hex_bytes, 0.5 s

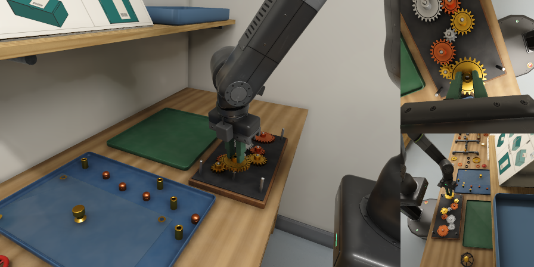R 99 332 543, 16 97 18, 74 0 -67, 18. Camera 428, 2 45 89, 100 -4 0

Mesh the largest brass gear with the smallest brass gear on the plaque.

7D180C8E98237F57D0FFF
